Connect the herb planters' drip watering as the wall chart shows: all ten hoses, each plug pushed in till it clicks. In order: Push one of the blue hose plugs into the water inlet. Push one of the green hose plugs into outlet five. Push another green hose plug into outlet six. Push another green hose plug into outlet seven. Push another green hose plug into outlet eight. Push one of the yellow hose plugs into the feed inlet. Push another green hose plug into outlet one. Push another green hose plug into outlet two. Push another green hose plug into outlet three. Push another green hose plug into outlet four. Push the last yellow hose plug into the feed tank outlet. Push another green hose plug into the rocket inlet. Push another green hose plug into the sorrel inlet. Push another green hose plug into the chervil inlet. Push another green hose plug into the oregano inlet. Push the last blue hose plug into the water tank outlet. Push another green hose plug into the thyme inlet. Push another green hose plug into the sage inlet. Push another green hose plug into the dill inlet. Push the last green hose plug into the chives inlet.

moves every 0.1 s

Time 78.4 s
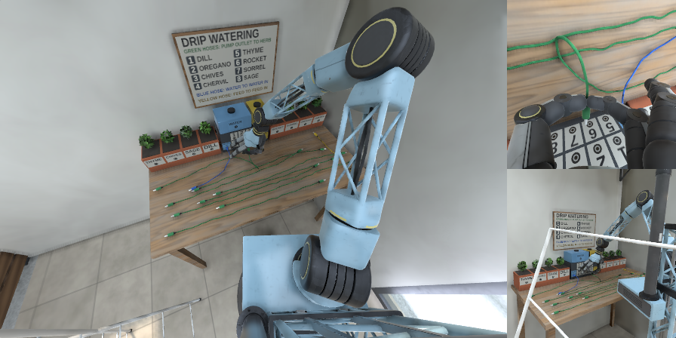C554 R488687411468595504407469478000t500481657i530598675m500502660r470598674e566537346 E498554

R449533519498480505500e483547547
R463527519499487504500i500498501r500497502e488540536
R478519515e491526522
R490509509e494512510
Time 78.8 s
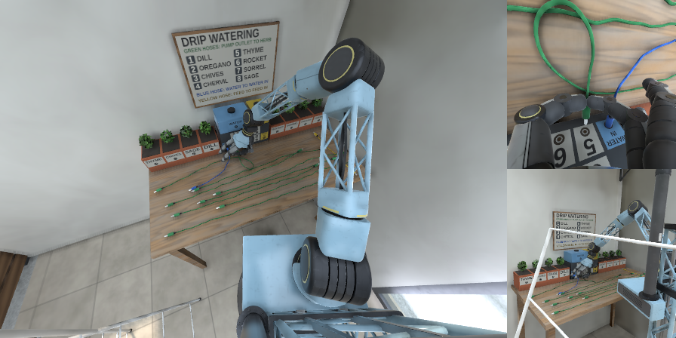C554 R475698418464593496413465464000t500481657i530596676m500502660r470595676e560553361 E498554

Re498504503
hold
hold
hold
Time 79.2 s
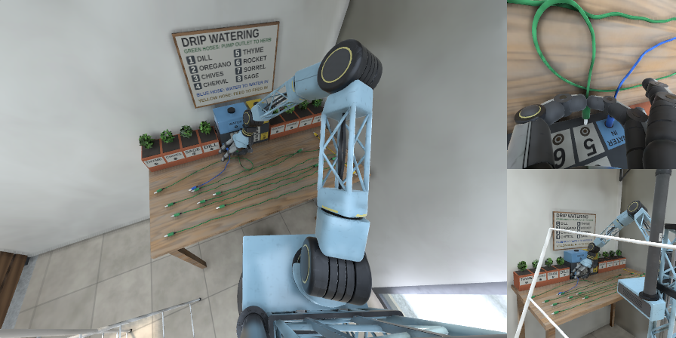C554 R474698419464593497413465465000t500481657i530595676m500502660r470595676e560554361 E498554

hold
hold
hold
hold
